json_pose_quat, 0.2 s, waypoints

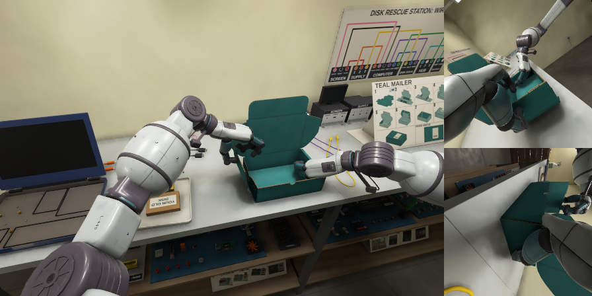R 812 -114 26, 82 -7 -57, 3 100 -9, 3, tips 21 42 155, 30 65 153, 5 65 155. L 800 138 122, 3 -28 -96, 5 96 -28, 26, tips 24 -26 133, 25 -91 136, 8 -54 93. Base. Camera 249 325 586, 80 -16 -58, -21 -98 -2
{"right": {"position": [0.812, -0.114, 0.026], "rotation": [0.463, -0.008, 0.885, -0.045], "gripper": 0.003, "thumb": [0.021, 0.042, 0.155], "index": [0.030, 0.065, 0.153], "middle": [0.005, 0.065, 0.155]}, "left": {"position": [0.800, 0.138, 0.122], "rotation": [0.021, 0.024, 0.990, -0.140], "gripper": 0.026, "thumb": [0.024, -0.026, 0.133], "index": [0.025, -0.091, 0.136], "middle": [0.008, -0.054, 0.093]}, "base": [0.000, 0.000, 0.000]}

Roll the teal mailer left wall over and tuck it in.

{"right": {"position": [0.817, -0.114, 0.008], "rotation": [0.485, -0.007, 0.873, -0.046], "gripper": 0.000, "thumb": [0.025, 0.079, 0.139], "index": [0.029, 0.048, 0.145], "middle": [0.007, 0.054, 0.149]}, "left": {"position": [0.801, 0.102, 0.125], "rotation": [0.019, 0.025, 0.993, -0.114]}, "base": [0.000, 0.000, -0.001]}
